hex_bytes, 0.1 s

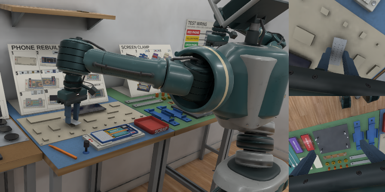R 343 189 1204, 0 100 0, -74 0 -67, 110. L -233 432 942, 0 100 0, -52 0 -86, 29. Base. Camera 460, 4 31 95, 99 -11 0

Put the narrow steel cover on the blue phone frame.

8008008008008008000008BA7A27D18027FF856C24800800800
